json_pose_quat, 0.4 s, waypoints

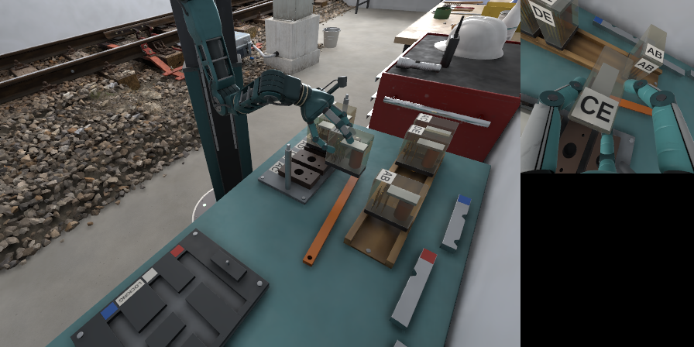R 419 363 166, 48 58 -66, 69 -71 -12, 63, tips 0 -41 160, 30 18 157, -38 22 157. Base. Camera 1000 89 589, -75 5 -66, 12 99 -6
{"arm": {"position": [0.419, 0.363, 0.166], "rotation": [0.205, -0.854, -0.318, -0.358], "gripper": 0.063, "thumb": [0.000, -0.041, 0.160], "index": [0.030, 0.018, 0.157], "middle": [-0.038, 0.022, 0.157]}, "base": [0.000, 0.000, 0.000]}

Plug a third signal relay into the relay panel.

{"arm": {"position": [0.353, 0.300, 0.179], "rotation": [0.200, -0.852, -0.320, -0.362], "gripper": 0.048, "thumb": [0.000, -0.012, 0.154], "index": [0.015, 0.008, 0.152], "middle": [-0.023, 0.012, 0.154]}}
